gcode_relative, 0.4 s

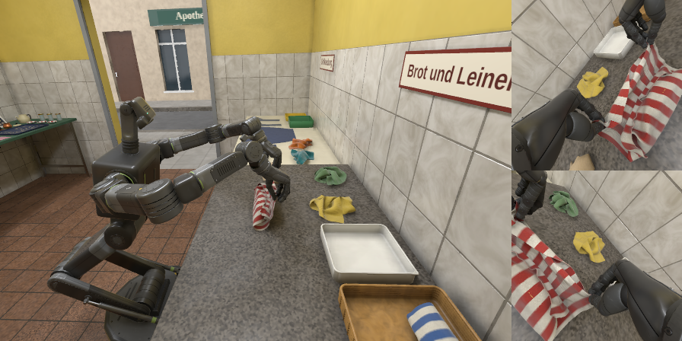R 655 -199 134, 2 0 -100, 97 26 1, 0, tips 15 36 124, 22 47 125, 6 48 126, -12 47 122, -28 49 109. L 653 29 135, 1 -1 -100, -87 49 -2, 0, tips 14 -40 124, 22 -49 125, 8 -50 126, -12 -47 122, -28 -48 109. Base. Camera 564 -1005 604, 1 91 -41, 100 -3 -3

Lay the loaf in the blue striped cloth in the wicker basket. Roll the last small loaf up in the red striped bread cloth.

T1 G91 G1 X0.2 Y-0.3 Z0.6
T2 G91 G1 X0.2 Y-0.4 Z-0.3
